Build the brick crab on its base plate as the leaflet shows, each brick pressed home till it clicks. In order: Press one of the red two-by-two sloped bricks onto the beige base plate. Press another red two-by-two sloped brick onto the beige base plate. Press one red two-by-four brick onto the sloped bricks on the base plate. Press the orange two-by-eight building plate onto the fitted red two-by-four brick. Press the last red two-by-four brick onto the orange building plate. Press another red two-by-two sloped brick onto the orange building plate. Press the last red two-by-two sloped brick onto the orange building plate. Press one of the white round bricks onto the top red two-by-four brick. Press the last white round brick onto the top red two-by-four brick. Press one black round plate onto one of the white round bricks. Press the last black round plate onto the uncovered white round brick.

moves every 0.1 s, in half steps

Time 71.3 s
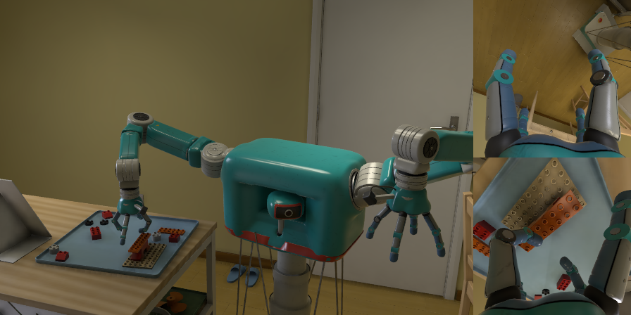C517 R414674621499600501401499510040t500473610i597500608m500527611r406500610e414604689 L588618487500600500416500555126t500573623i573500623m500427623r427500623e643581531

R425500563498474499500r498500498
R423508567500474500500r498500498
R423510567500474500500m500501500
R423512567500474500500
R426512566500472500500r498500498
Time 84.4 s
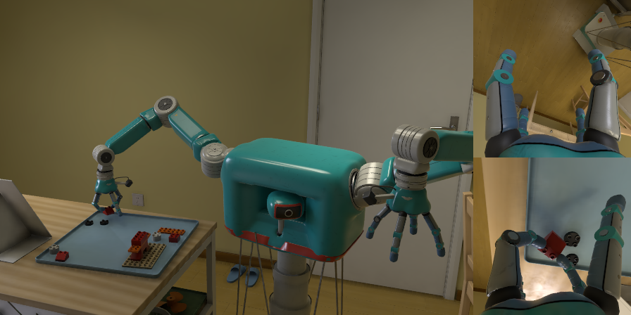C517 R381682688500600500430500429027t500479611i590500613m500519611r412500615e437595714 L588618487501600500416500555126t500573623i573500623m500427623r427500623e643581531

R543468407500430500500m500490495r505500503e506502506
R546474402500424500500t500507496i499500500m500489494r505500503
R547476400498424499500
R547478400498426499500t500509495i502500499m500488493r504500502
R548478403500426500500i502500499m500487492r504500502
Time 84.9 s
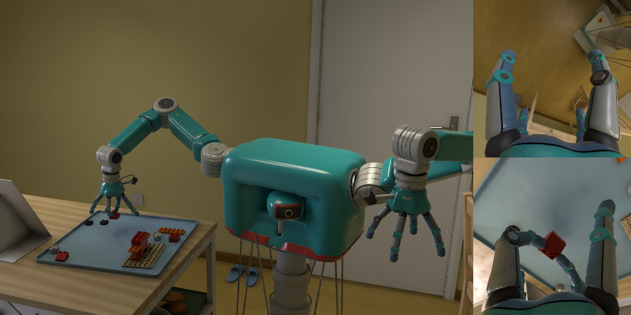C517 R393676661500600500493500400027t500479611i585500617m500519611r418500618e436595713 L588618487501600500416500555126t500573623i573500623m500427623r427500623e643581531

R549476401500424500500t500510494m500486491r504500502
R547476400498424499500
R546476402498426499500t500511493i499500501m500484490r503500502
R548476403498426499500
R548478403500426500500r504500502
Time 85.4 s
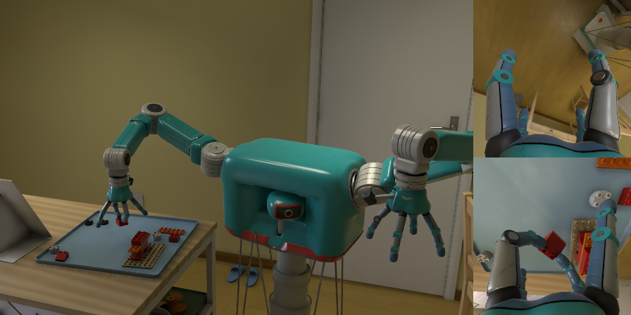C517 R406670634500600500560500420026t500479611i586500617m500519611r422500620e425599703 L588618487501600500416500555126t500573623i573500623m500427623r427500623e643581531

R548478403500426500500
R549478401501426498500
R547482405499428497500
R545492408498430499500e461512411
R536508428499446502500e472508424
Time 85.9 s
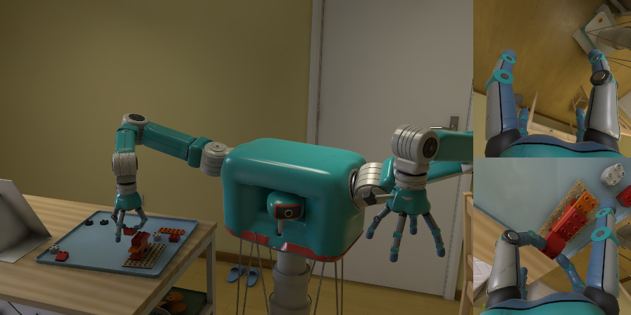C517 R418667608500600500597500476026t500479611i585500617m500519611r424500621e411603681 L588618487500600500416500555126t500573623i573500623m500427623r427500623e643581531

R522524457499472502500
R510526483
hold
R502500501
hold
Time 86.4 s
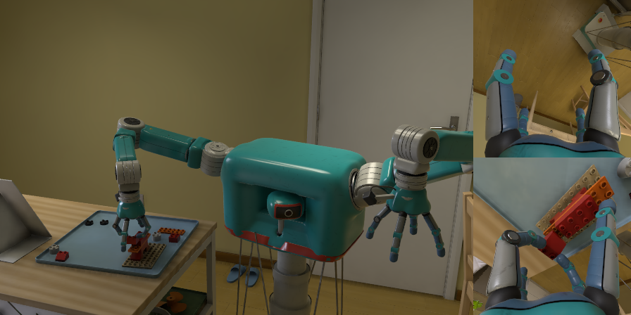C517 R420671604500600500599500483026t500479611i585500617m500519611r424500621e409605674 L588618487500600500416500555126t500573623i573500623m500427623r427500623e643581531

hold
Ri503500498r491500495
hold
Rr491500495
Ri503500497r491500494
Ri503500497r491500494
